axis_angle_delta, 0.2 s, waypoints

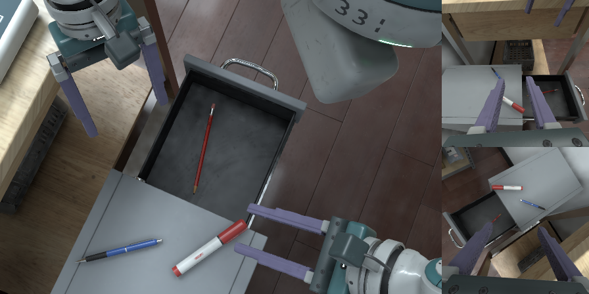R 280 -218 357, 35 27 -90, 78 -62 13, 80. L 348 -23 329, 5 -83 -55, -100 -8 3, 37. Camera 388 -40 965, -18 -9 -98, -40 91 -1

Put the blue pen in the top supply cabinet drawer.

right position: 0.0 0.0 0.0; rotation: 0.96 0.12 0.26 0.1
left position: 4.5 -7.8 -7.0; rotation: -0.79 -0.35 0.50 4.0
